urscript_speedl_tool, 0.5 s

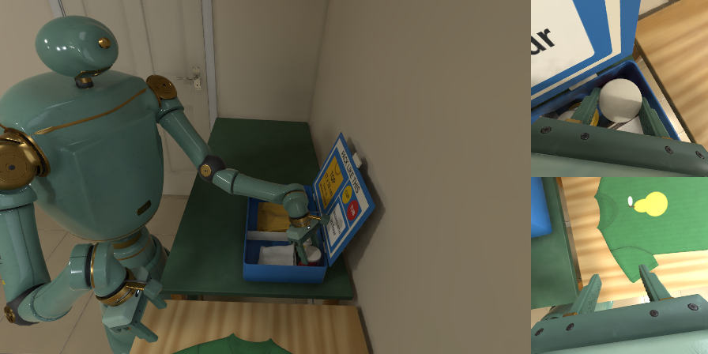R -206 631 309, 37 93 1, 2 0 -100, 61. L 191 746 594, 34 89 -31, -67 0 -74, 59. Base. Camera 1597, 3 59 80, 100 -5 0

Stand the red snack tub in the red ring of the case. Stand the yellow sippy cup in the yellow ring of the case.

speedl(in_tool([0.000, 0.000, 0.000, 0.00, 0.00, 0.00]), a=5) # right
rq_move(113) # right
speedl(in_tool([-0.012, 0.000, 0.022, 0.00, 0.00, 0.00]), a=5) # left
rq_move(140) # left
set_base([0.000, 0.000, 0.000])
